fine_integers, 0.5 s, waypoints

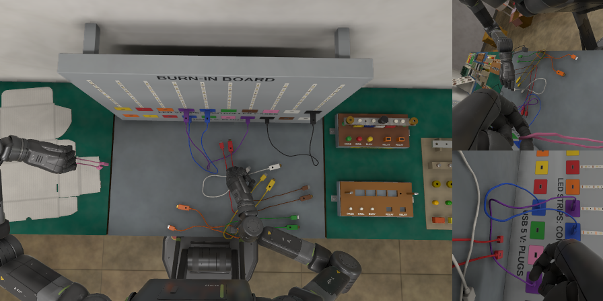R 384 -142 84, 68 -39 -62, 60 79 16, 17, tips 17 25 106, 17 69 108, 7 44 74, -10 41 66, -21 39 60. L 407 377 318, 29 -17 -94, 50 87 0, 0, tips 16 -42 107, 19 -51 108, 7 -45 63, -10 -43 56, -22 -42 51. Base. Camera 308 -67 1275, 13 -1 -99, 1 -100 1
38359,-14161,8422,7937,20951,-1755,1662,1698,2499,10638,1697,6925,10762,659,4398,7374,-968,4053,6566,-2085,3877,5981,40696,37657,31840,7268,27094,-1266,0,1629,-4187,10694,1944,-5053,10824,663,-4486,6257,-1008,-4317,5583,-2179,-4175,5098,0,0,0

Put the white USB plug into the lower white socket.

39624,-15906,2078,9078,20390,-4640,1663,1702,2449,10626,1722,6963,10770,660,4400,7384,-971,4059,6561,-2062,3866,5985,40726,37647,31840,7269,27101,-1275,0,2027,-6069,9357,2315,-3274,9429,662,-4489,6252,-1023,-4345,5561,-2111,-4089,5182,12,0,6
